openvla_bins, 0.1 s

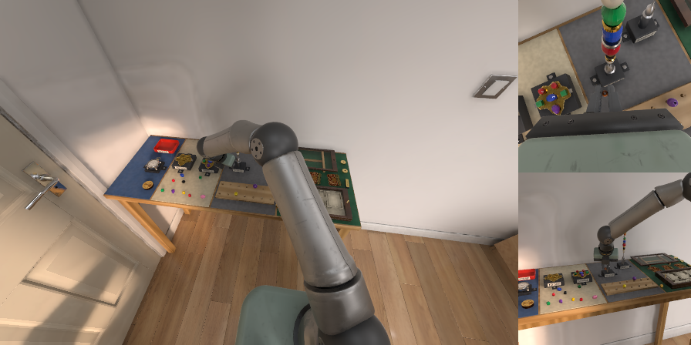R -132 -40 922, 23 22 95, 89 34 -30, 11. Camera 742, 0 -66 -76

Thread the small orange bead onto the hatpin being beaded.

129 115 114 128 135 136 18
